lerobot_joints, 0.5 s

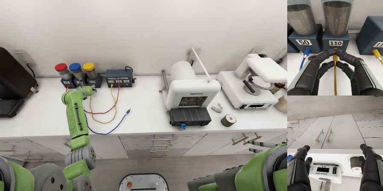R joints 81 -4 42 89 149 143 -30, 252 -619 78, 44 -16 -88, 11 99 -12, 126, tips 18 -74 147, 18 74 147, -18 74 147, -18 -74 147. L joints 22 1 36 70 39 -64 83, 696 361 58, 83 1 -56, 1 -100 0, 0, tips 18 5 145, 18 -4 146, -18 -8 146, -18 9 146. Torso joints 749. Base. Camera 108 -3 680, 63 -2 -78, -3 -100 0
{"right_j1.pos": 81.0, "right_j2.pos": -4.0, "right_j3.pos": 42.0, "right_j4.pos": 89.1, "right_j5.pos": 149.5, "right_j6.pos": 143.2, "right_j7.pos": -30.0, "right_grip.pos": 100, "right_thumb_x.pos": 18.4, "right_thumb_y.pos": -73.8, "right_thumb_z.pos": 146.7, "right_index_x.pos": 18.4, "right_index_y.pos": 73.7, "right_index_z.pos": 146.7, "right_middle_x.pos": -18.4, "right_middle_y.pos": 73.7, "right_middle_z.pos": 146.7, "right_ring_x.pos": -18.4, "right_ring_y.pos": -73.7, "right_ring_z.pos": 146.7, "left_j1.pos": 21.6, "left_j2.pos": 1.5, "left_j3.pos": 35.8, "left_j4.pos": 69.8, "left_j5.pos": 38.5, "left_j6.pos": -64.1, "left_j7.pos": 82.7, "left_grip.pos": 0, "left_thumb_x.pos": 18.4, "left_thumb_y.pos": 5.0, "left_thumb_z.pos": 145.3, "left_index_x.pos": 18.4, "left_index_y.pos": -4.0, "left_index_z.pos": 145.8, "left_middle_x.pos": -18.4, "left_middle_y.pos": -8.2, "left_middle_z.pos": 145.9, "left_ring_x.pos": -18.4, "left_ring_y.pos": 9.3, "left_ring_z.pos": 146.1, "t1.pos": 748.6, "forward.pos": 0.0, "left.pos": 0.0, "turn_left.pos": 0.0}

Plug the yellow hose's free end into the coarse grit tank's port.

{"right_j1.pos": 80.8, "right_j2.pos": -4.0, "right_j3.pos": 42.2, "right_j4.pos": 89.0, "right_j5.pos": 149.2, "right_j6.pos": 143.4, "right_j7.pos": -30.0, "right_grip.pos": 100, "right_thumb_x.pos": 18.4, "right_thumb_y.pos": -73.8, "right_thumb_z.pos": 146.7, "right_index_x.pos": 18.4, "right_index_y.pos": 73.6, "right_index_z.pos": 146.7, "right_middle_x.pos": -18.4, "right_middle_y.pos": 73.6, "right_middle_z.pos": 146.7, "right_ring_x.pos": -18.4, "right_ring_y.pos": -73.6, "right_ring_z.pos": 146.7, "left_j1.pos": 20.9, "left_j2.pos": 4.5, "left_j3.pos": 34.9, "left_j4.pos": 66.8, "left_j5.pos": 37.7, "left_j6.pos": -62.9, "left_j7.pos": 82.7, "left_grip.pos": 0, "left_thumb_x.pos": 18.4, "left_thumb_y.pos": -25.0, "left_thumb_z.pos": 124.6, "left_index_x.pos": 18.4, "left_index_y.pos": 38.3, "left_index_z.pos": 110.4, "left_middle_x.pos": -18.4, "left_middle_y.pos": 34.5, "left_middle_z.pos": 112.4, "left_ring_x.pos": -18.4, "left_ring_y.pos": -34.2, "left_ring_z.pos": 112.2, "t1.pos": 747.3, "forward.pos": 0.0, "left.pos": 0.0, "turn_left.pos": 0.0}
